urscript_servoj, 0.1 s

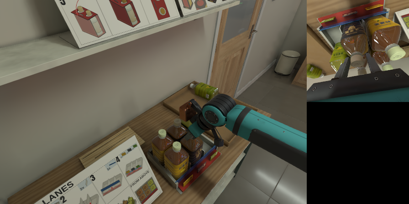R joints 18 -20 111 -2 64 3, 514 -151 206, 39 -15 -91, 35 93 0, 48. Camera 392 309 769, 43 -65 -63, -86 -50 -7
servoj([0.3100, -0.3568, 1.9423, -0.0283, 1.1254, 0.0583])
rq_move(143)

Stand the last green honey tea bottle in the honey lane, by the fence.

servoj([0.3115, -0.3605, 1.9284, -0.0276, 1.1439, 0.0560])
rq_move(115)
